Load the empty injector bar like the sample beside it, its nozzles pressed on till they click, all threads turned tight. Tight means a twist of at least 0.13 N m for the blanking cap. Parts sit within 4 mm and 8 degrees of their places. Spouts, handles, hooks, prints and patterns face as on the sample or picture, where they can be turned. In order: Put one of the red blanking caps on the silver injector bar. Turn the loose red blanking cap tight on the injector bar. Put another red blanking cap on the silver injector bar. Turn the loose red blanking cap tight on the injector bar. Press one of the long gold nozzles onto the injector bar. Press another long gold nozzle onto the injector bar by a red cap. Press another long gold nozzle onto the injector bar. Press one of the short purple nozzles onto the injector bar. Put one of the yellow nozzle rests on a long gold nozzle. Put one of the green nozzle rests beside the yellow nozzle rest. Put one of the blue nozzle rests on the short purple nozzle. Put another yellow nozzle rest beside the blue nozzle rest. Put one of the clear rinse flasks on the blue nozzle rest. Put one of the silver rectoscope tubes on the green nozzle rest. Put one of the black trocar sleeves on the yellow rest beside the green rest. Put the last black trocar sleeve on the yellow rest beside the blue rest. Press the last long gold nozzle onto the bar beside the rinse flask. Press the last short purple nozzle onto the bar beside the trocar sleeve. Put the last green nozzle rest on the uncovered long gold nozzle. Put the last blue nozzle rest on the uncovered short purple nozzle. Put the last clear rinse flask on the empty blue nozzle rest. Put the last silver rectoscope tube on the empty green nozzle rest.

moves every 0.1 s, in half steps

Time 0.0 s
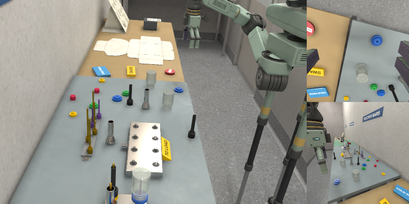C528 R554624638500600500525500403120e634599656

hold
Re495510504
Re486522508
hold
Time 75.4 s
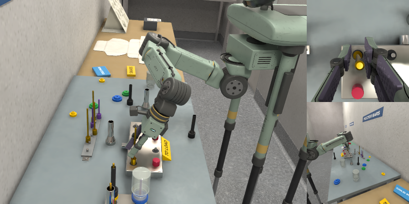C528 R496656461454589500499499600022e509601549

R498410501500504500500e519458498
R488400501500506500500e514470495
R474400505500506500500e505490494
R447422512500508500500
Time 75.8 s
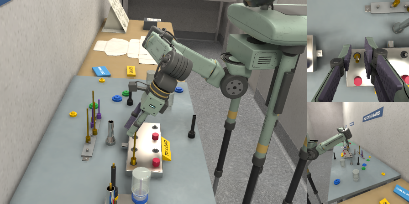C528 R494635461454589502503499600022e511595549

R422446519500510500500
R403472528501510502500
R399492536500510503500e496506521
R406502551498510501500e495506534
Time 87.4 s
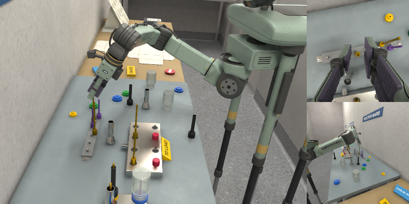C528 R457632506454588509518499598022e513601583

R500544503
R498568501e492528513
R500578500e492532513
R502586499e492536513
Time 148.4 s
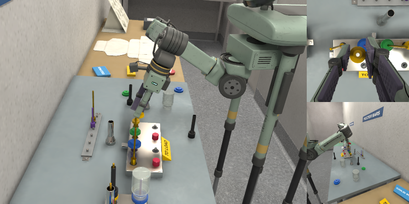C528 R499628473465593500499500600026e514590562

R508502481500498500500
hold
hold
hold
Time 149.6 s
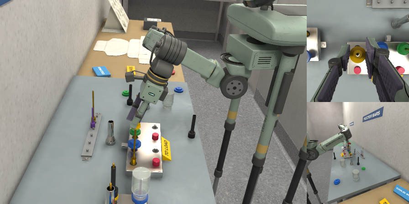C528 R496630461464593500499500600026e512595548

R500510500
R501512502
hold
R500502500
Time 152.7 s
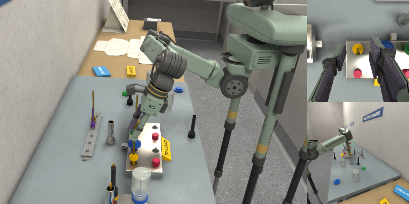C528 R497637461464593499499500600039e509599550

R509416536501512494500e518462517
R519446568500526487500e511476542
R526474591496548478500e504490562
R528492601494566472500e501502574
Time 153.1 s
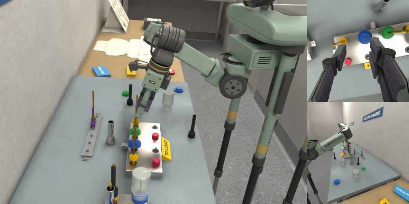C528 R502627476475597505524501597039e512593557

R530502600490574470500e502508583
R528502594487578470522e507512592
R527502590486582475500e516508598
R526504585487584482500e527502602
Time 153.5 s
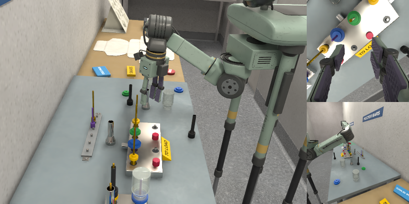C528 R508627495496600502573501568049e514595576

R526502585490588490500e541490602
R524502585496588495500e552480593
R522502583500588497500e561474584
R522502583500590497500e549498578
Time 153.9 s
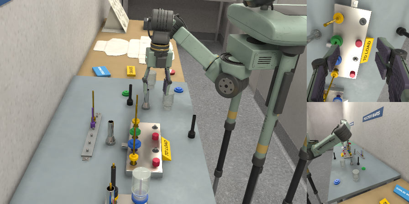C528 R513627513499600500599501511061e525591597

R522500583500590497500e551504574
R522502583502590499500e565492574
R524502582503588498500e562498566
R525500584506588495500e560502560
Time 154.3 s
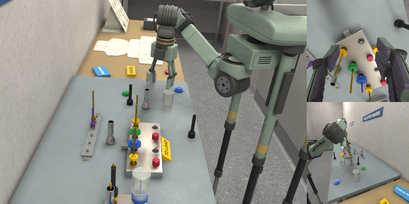C528 R518627530500600500585500447061e537591613

R522500583512582489500
R525500586517582482500e549500538
R527500590518578474500e529526538
R528502597516578471500e539530546
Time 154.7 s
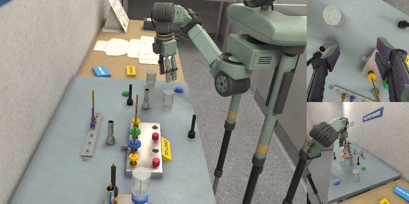C528 R523627549517598506540499409061e548593622

R530502600512572469500e563522550
R532508599508564471500
R524538579506540481500
R514568552503518490500
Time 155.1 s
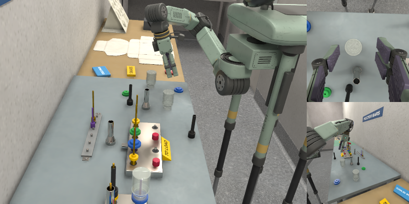C528 R529632567534594501503500400061e562599633

R506580525
R502576509e515520514
R500560500500500500500e520490503
R500542500e514490499
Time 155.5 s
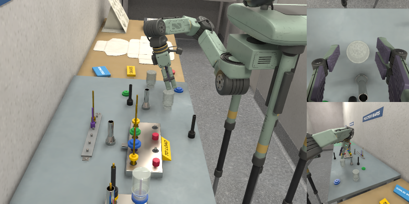C528 R530647569536593501501500400061e566604637

R500522500
hold
R499500498
R500500500
R500504500
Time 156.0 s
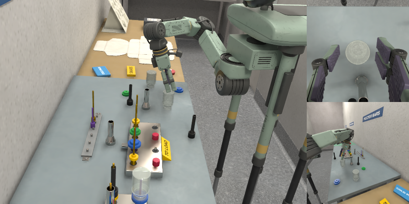C528 R530649569535594501501500400061e567604637

R500522500
R497542500
R497556500
R500556500
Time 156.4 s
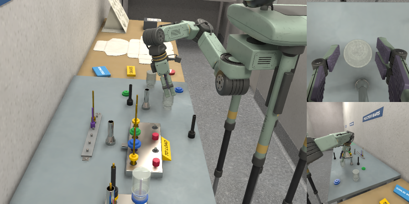C528 R529655569535594501501500400061e566608638

R500546500
R500532500e501510504
R500516500
hold
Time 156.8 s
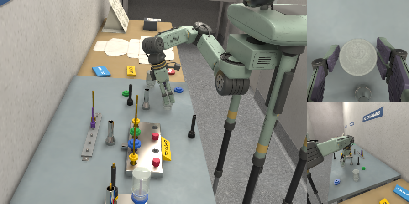C528 R530664569535594501501500400061e565611639

hold
R500500500500500500485
hold
hold
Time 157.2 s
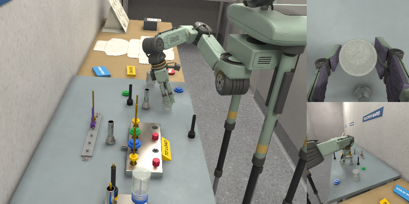C528 R530664569535594501501500400051e565611639

hold
hold
hold
R500476500500492503500
R499448498499482508500
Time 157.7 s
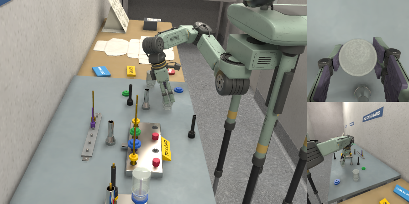C528 R530662569534594501504500400049e565610639

R498422494496466515500
R498406487496450521500e506452485
R496402471494434525500e502442479
R495406456489424526500e480468480
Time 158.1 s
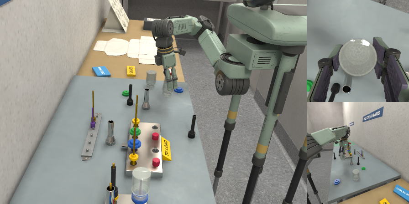C528 R529643566518598507537500407049e566602636

R493422440485420524500e450502483
R490440427482418519500e446498478
R491462414486414511500e439484466
R492478409492412506500e418488451
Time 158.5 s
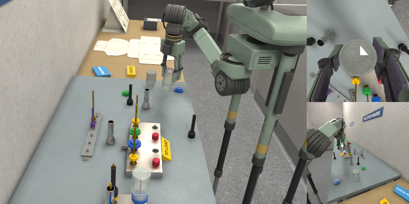C528 R527630552501600502583500445049e555600630

R490490407494412502500e396506438
R487498410497412500500e393514430
R484502412500412500500e401512422
R481502412500412500500e427494422
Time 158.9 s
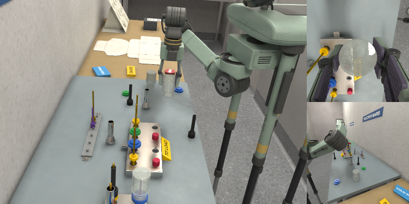C528 R524629532500600501600500508049e533601615

R476500411498412501500e434494419
R470498413498412501500e432508413
R464500415502414503500e448494414
R458502414507412510500e460480410
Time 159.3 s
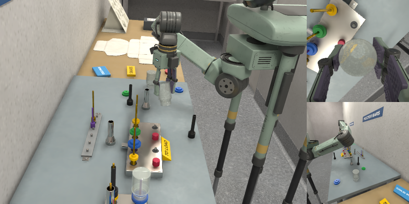C528 R518629513500600502575499566049e520600597

R452500416512416519500e463484408
R448500417511418524500e466498411
R441502414509422528500e473504420
R439502416504430529500e480506437
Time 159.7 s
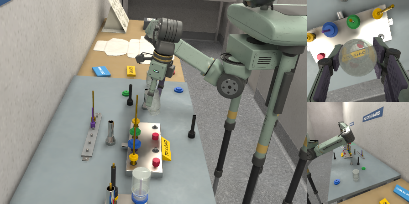C528 R507629495482598505523499597049e513598577

R444504422500440527500e486508451
R452508436498454521500e489512468
R466514455496470515500
R477518472497482510500
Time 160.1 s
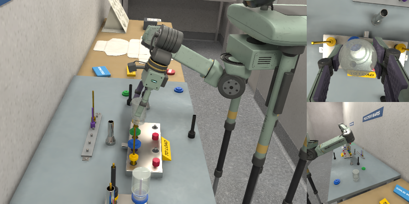C528 R497631481468595497488499599049e510600569

R489514488498492507500
hold
R498500501
hold
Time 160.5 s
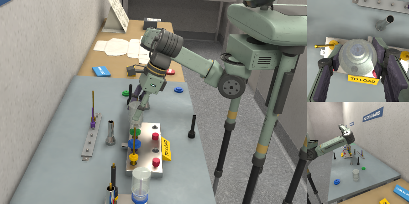C528 R496633479465594494484500599049e509602569

R500504500
R500524500
R500548500
R500562500
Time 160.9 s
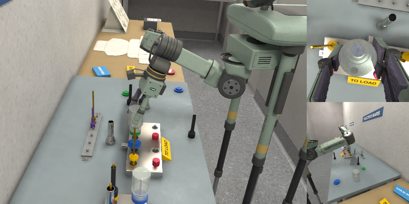C528 R496638479465594495484500599049e508604569

R500564500e493524510
R500552500
R500536500
R500518500
